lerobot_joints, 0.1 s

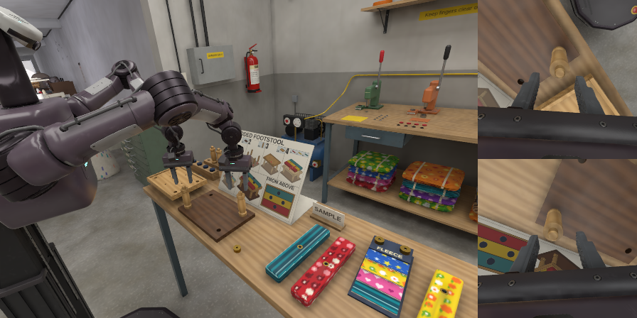R joints 108 10 -124 73 -65 26 107, 572 -78 143, 0 0 -100, -72 70 0, 50. L joints 118 26 -124 116 -61 13 58, 412 100 143, 0 1 -100, -88 47 0, 48. Torso joints 778. Base. Camera 271 -764 589, 38 83 -41, 88 -46 -10
{"right_j1.pos": 108.2, "right_j2.pos": 10.1, "right_j3.pos": -124.4, "right_j4.pos": 72.7, "right_j5.pos": -64.9, "right_j6.pos": 25.9, "right_j7.pos": 107.4, "right_grip.pos": 46, "left_j1.pos": 118.3, "left_j2.pos": 25.5, "left_j3.pos": -124.5, "left_j4.pos": 116.2, "left_j5.pos": -60.6, "left_j6.pos": 13.2, "left_j7.pos": 58.4, "left_grip.pos": 44, "t1.pos": 777.7, "forward.pos": 0.0, "left.pos": 0.0, "turn_left.pos": 0.0}

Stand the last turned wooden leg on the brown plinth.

{"right_j1.pos": 112.6, "right_j2.pos": 8.2, "right_j3.pos": -122.8, "right_j4.pos": 75.0, "right_j5.pos": -67.0, "right_j6.pos": 28.9, "right_j7.pos": 105.5, "right_grip.pos": 47, "left_j1.pos": 120.1, "left_j2.pos": 27.2, "left_j3.pos": -123.6, "left_j4.pos": 114.0, "left_j5.pos": -62.9, "left_j6.pos": 16.4, "left_j7.pos": 62.2, "left_grip.pos": 45, "t1.pos": 778.0, "forward.pos": 0.0, "left.pos": 0.0, "turn_left.pos": 0.0}
